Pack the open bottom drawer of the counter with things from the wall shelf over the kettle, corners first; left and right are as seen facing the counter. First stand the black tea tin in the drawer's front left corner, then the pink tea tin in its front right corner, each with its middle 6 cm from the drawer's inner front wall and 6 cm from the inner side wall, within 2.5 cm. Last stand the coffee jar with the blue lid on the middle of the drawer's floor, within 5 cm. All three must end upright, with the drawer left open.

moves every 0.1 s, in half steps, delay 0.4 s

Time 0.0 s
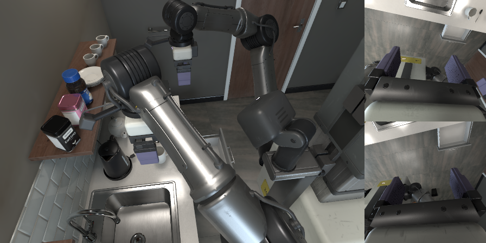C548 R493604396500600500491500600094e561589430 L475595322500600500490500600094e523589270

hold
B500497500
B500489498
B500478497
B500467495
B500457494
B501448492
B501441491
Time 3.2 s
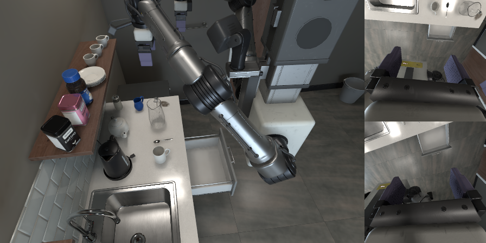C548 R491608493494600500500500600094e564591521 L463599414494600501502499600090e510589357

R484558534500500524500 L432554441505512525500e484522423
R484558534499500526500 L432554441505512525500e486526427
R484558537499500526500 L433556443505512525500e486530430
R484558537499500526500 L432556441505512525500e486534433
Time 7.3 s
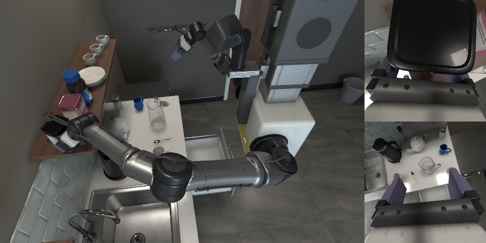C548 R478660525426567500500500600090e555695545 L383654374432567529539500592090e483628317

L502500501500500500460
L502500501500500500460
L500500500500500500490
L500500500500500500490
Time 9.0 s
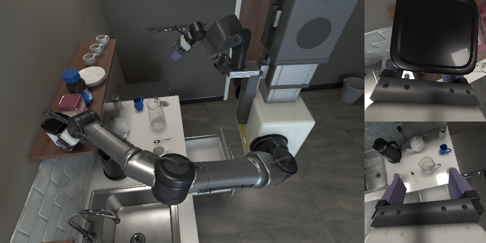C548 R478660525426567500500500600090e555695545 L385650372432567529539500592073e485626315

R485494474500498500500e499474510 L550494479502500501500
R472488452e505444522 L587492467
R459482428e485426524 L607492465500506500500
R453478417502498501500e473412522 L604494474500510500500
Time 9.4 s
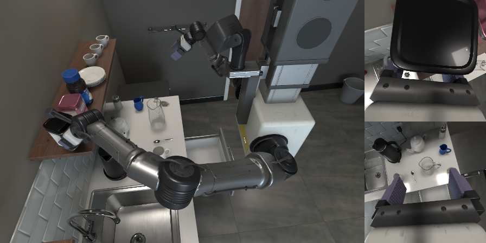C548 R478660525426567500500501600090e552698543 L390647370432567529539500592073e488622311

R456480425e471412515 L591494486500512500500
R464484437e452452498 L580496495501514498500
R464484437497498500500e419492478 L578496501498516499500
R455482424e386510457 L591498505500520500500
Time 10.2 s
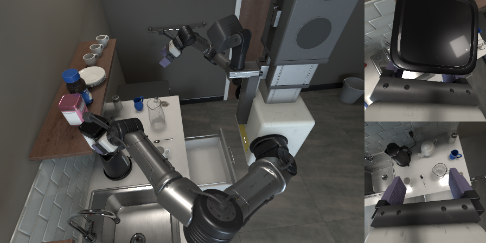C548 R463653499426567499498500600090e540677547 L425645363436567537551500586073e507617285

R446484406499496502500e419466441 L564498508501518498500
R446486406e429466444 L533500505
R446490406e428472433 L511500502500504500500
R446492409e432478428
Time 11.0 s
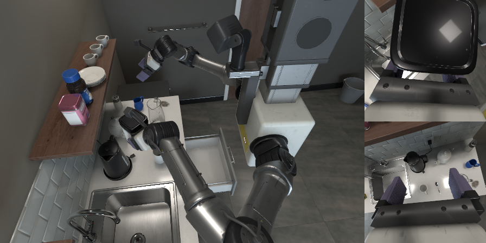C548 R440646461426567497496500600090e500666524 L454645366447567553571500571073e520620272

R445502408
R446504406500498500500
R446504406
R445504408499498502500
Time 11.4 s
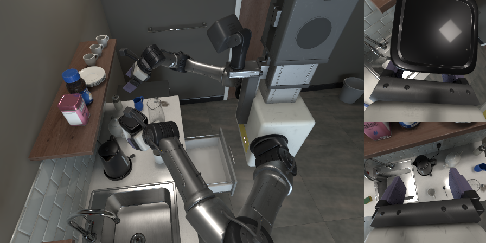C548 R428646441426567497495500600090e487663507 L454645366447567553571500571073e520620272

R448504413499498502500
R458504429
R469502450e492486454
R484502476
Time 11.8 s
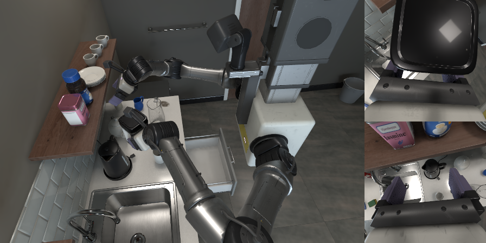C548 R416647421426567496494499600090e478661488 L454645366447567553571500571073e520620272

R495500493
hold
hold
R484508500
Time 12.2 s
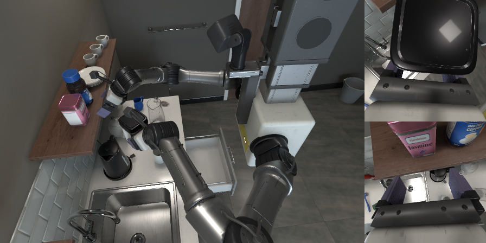C548 R408647408426567496493499600090e475658473 L454645366447567553571500571073e520620272

R467516498
R449526495
R439528495
R439522495
R446512496
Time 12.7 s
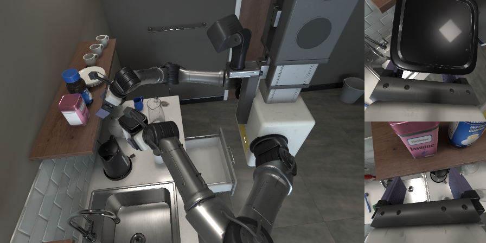C548 R408648408426567495493500600090e475658472 L454645366447567553571500571073e520620272

R454506498
R463502497
R470500498
R480500499
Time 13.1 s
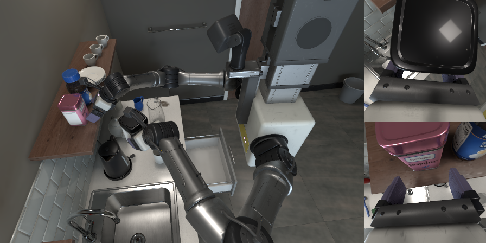C548 R397653407426567495494500600090e474659467 L454645366447567553571500571073e520620272

R490500499
hold
hold
R500502500500500500460
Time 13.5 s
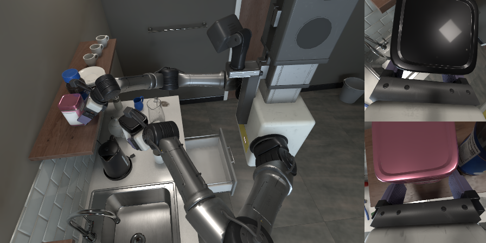C548 R388654406426567495493500600090e474657461 L454645366447567553571500571073e520620272

R500502500500500500460
R500500500500500500460
R500500500500500500460
R500500500500500500460
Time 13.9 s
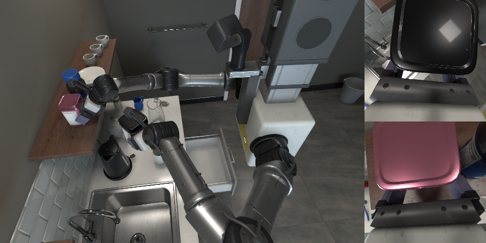C548 R386654406426567495493500600090e474656460 L454645366447567553571500571073e520620272

R500500500500500500490
R500500500500500500490
R500500500500500500490
hold
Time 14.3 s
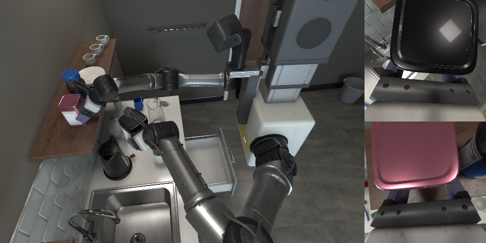C548 R386654406426567495493500600073e474656460 L454645366447567553571500571073e520620272

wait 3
R503488500
R510476501
R530464502
R553464506499500502500e501490538
R579472510499498502500
R597482513500496500500
R605490522500488500500
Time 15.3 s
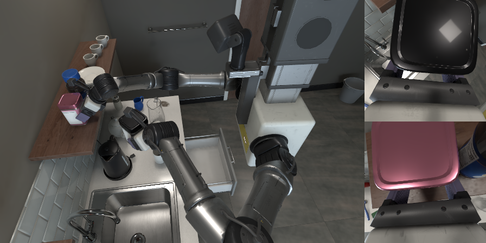C548 R386653406426567495493500600073e474655460 L454645366447567553571500571073e520620272

R603494531500480500500
R597498541501470498500
R590498543501464498500
R584500546498462499500e528524587
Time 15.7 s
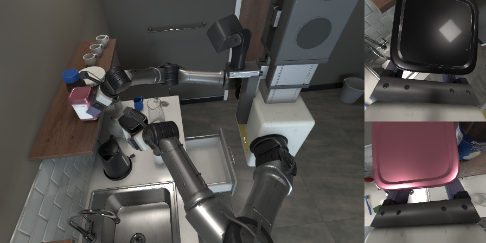C548 R402646408426566494492500600073e475656470 L454645366447567553571500571073e520620272

R580500548498462499500
R577500548500462500500
R576500547500460500500
R579500547500460500500
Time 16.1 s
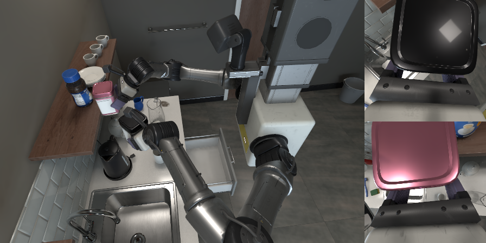C548 R422645415428567480473500596073e478662487 L454645366447567553571500571073e520620272

R576500547500462500500
R562500538500470500500
R545500528500478500500
R525498514500486500500
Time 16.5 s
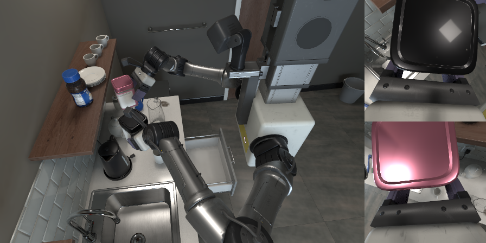C548 R439645424436566461448500585073e485667503 L454645366447567553571500571073e520620272

R509498505
hold
hold
B500499500
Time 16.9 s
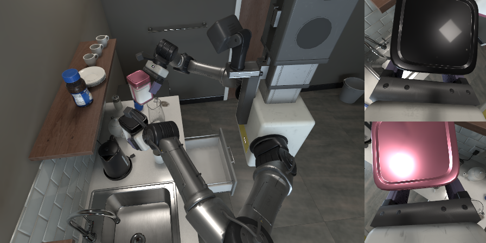C548 R452646432446567448430500572073e492670514 L454645366447567553571500571073e520620272

B500493501
B501485502
B503475503
B503467504
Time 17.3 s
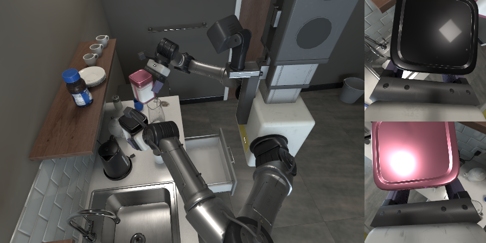C548 R453645433448567447429500570073e493670515 L454645366447567553571500571073e520620272

B503459505
B504453505
B505446506
B505441507
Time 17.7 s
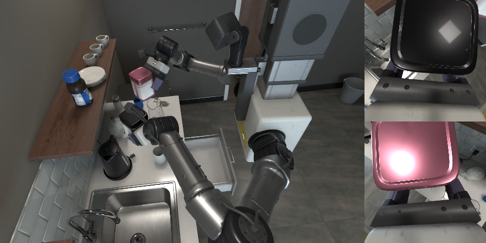C548 R452645439448567447428500570073e492670520 L453645373447567552570500571073e520620277

L500500500 B504436508
B504432508
B505429508
B504427508
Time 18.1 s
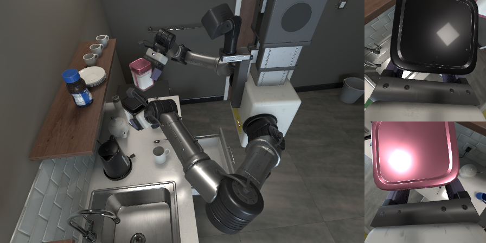C548 R450645458449567446427500568073e488670538 L452645391446567551569500572073e520620296

B503427508
B503428509
B503429509
B502431508
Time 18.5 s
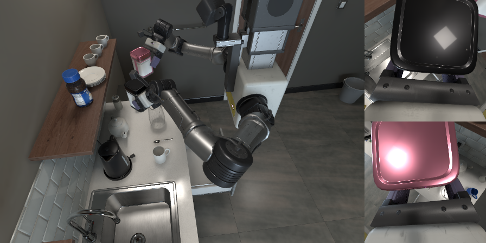C548 R446645484450567445425500567073e483671564 L450645417445567550567500574073e520620322

B502433507
B501437507
B500443507
B500449506
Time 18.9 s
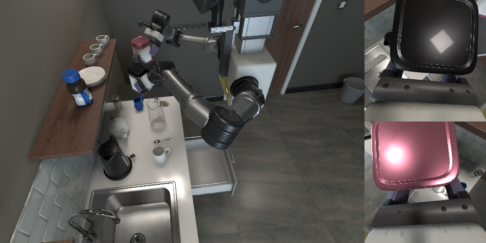C548 R443645511452567443424500565073e477670592 L448645444444567549565500576073e521620351

B501456505
B500463504
B500471504
B500479503
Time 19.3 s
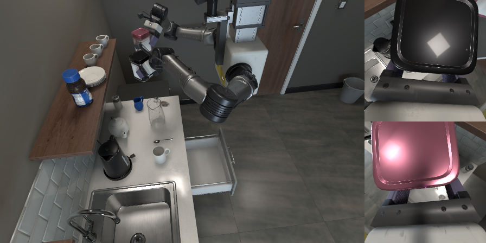C548 R440645534453567442422500563073e473670617 L447645468443567548564500577073e521620377

B500488501
hold
hold
hold
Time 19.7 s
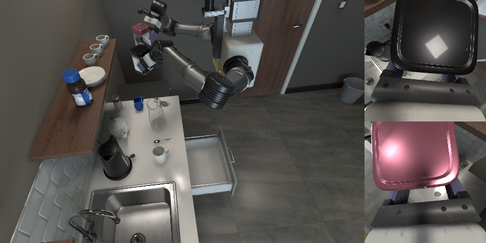C548 R438646547454567442422500562073e469670632 L446646481442567547563500578073e521620393

hold
hold
R510522503500492500500 L511522499500508500500
R525548508500482500500 L525548498500518500500
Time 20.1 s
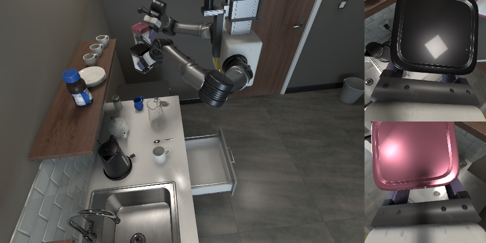C548 R438645548454567442422500562073e469671634 L445645482442567547563500578073e521620395

R538578514500472500500 L541578496500528500500
R547592516500466500500 L548592494500532500500e519560466
R550602519500464500500 L552602495500536500500e522564466
R552604519500464500500 L555602494500536500500e520564470
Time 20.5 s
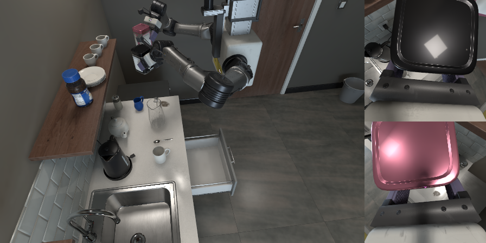C548 R439647549455567441421500561073e470672635 L446647482443567548564500577073e521621395

R552602519500464500500 L555604494500538500500e521564473
R555600519500464500500 L556602493500538500500
R555598519500464500500 L558598494500536500500
R558596518500462500500 L562596495500536500500
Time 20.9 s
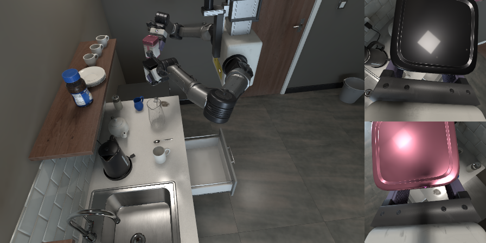C548 R448665552469567432409500541073e480685645 L456665481455567559580500560073e525633388

R562596519501462498500 L565596495500538500500
R565594519501462498500 L566594496500538500500e515544492
R568592522500462500500 L569592496500538500500e510534495
R570590520500464500500 L574590497499538502500e510538495
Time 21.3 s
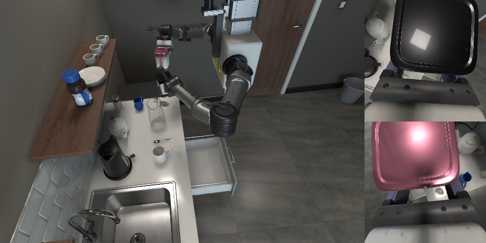C548 R461689556490567426401499513073e495696655 L469689480474567570594500534073e529647383

R574588521500464500500 L578588498499538502500e505536497
R577588518500462500500 L579588500498536499500
R578582520500462500500 L579582500500536500500
R580582521500462500500 L582582500500538500500
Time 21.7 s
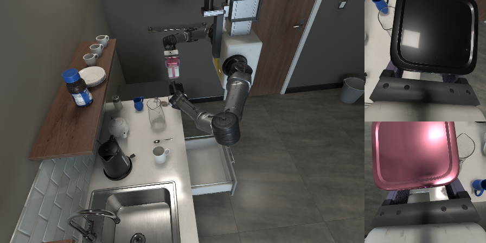C548 R475709560511567426401500485073e508700661 L483709479495566575600500507073e532657381

R582582521500464500500 L585582499500538500500
R582580521500464500500 L584580501500536500500e485532508
R581580519500462500500 L582580500500536500500e481538513
R579582518500462500500 L581582501498538499500e480550514
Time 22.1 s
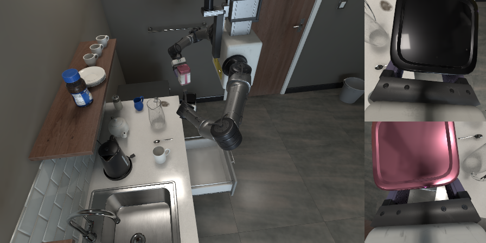C548 R491727564530567432409500459073e518702665 L500727479514567573598501480073e533665380

R578584517500462500500 L579584500498540499500
R575584517501460498500 L575584501500540500500e476560522
R569586515500460500500 L570584502500538500500e477566527
R565584514500462500500 L567586502500538500500
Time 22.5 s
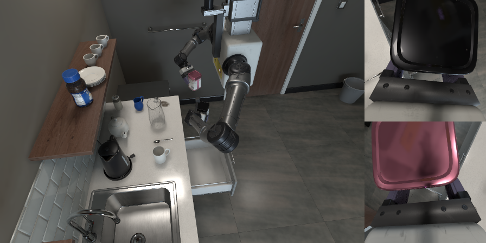C548 R508745568547567442423499436073e526705666 L518745479533567567589501455073e531672382

R562584511502462501500 L563584504500538500500
R556584509502460501500 L557584504499540502500e475570542
R553586506500460500500 L551586505499540502500e478574547
R549586505500462500500 L547586506500538500500e471570555
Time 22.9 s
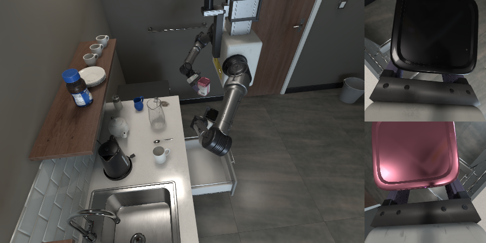C548 R522761571560567456442499419073e530712662 L532761479549567556575500434073e526685386

R544588504500462500500 L543588508500538500500e469570560
R538592501500460500500 L539590507500540500500e489578562
R537598497500462500500 L538596509500538500500
R536602494502464501500 L535602509500536500500
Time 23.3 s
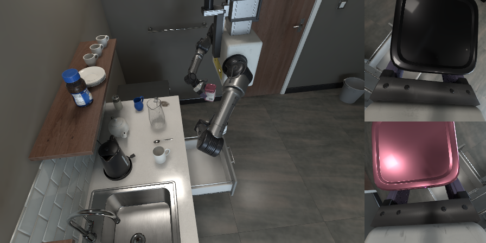C548 R535779572570567475467500406073e532722656 L545779480563567539553500415073e520700395

R532606493502466501500 L528608511499534502500
R526608491500468500500 L524608512499534502500
R525608487500472500500 L518610513500530500500e515572587
R522608484499476502500 L514610512500528500500e532570586
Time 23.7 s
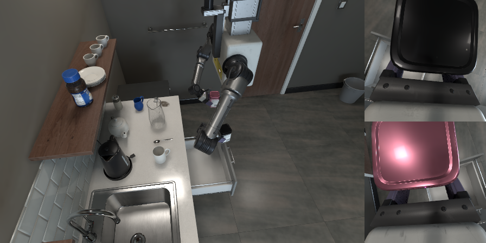C548 R544799573574567496495499400073e532732645 L553798481572567520527500404073e517716408

R517610483499478502500 L514610512499526502500
R514604483502480501500 L511606512500524503500
R510586485502484501500 L502590510500518503500
R505562488500488503500 L500564506499512502500
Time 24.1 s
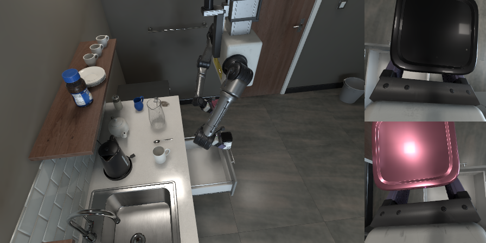C548 R550825570573567515521500402073e532743629 L559825484575566501501500400073e517731427

R501534496 L499534502
hold
hold
hold
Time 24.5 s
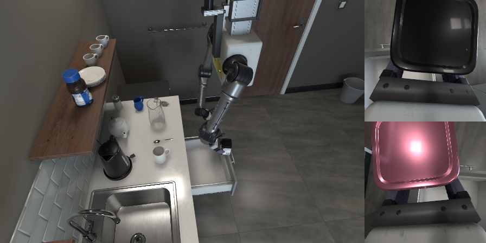C548 R554845567570567525533500406073e533751608 L561845486573567489485500401073e525744446

R500500500501500498500
hold
L500502500
R498504499e499506502 L500506500e496506502
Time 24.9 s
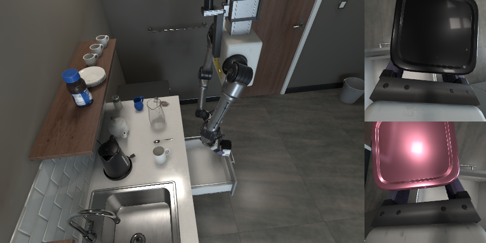C548 R554848567569568526535500406073e533752603 L561848486573567488484500401073e527746451

R500512500e499514502 L502512501e496512502
R500518500e500520503 L500518500e497520500
R500524500e500526503 L500524500e498526499
R500532500e500534500 L499532502e498534499
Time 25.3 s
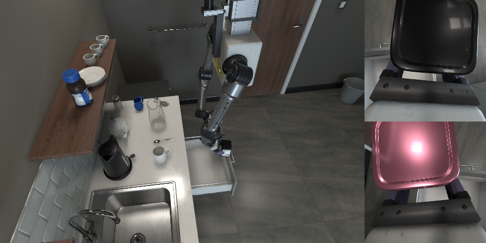C548 R554848567569567526535500406073e533752603 L561848486573567488484500401073e527746451

R500538500e500540500 L499538502e498540499
R500544500e500544497 L500544500e502544501
R500550500e501544493 L500548500e503546505
R500552500e501544490 L500552500e506548508
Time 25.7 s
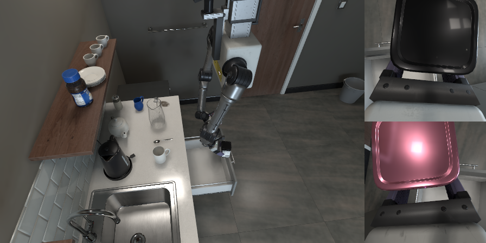C548 R554852567569567526535500406073e533756603 L561853486573567488484500401073e527750451

R500548500e500544494 L500548500e505546507
R500542500e500542500 L500544500e500544500
R500542500e500542500 L500542500e500542500
R500540500e499542502 L498540499e498542499
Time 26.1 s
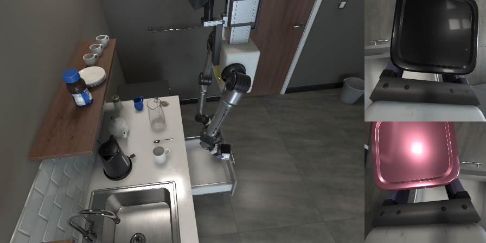C548 R554862567569567526535500406073e533765602 L561862486573567488484500401073e527759452

R500540500e500542500 L500540500e498542499
R498542499e500542500 L500542500e500542500
R500542500e500542500 L500540500e498542499
R500542500e500542500 L500542500e500542500
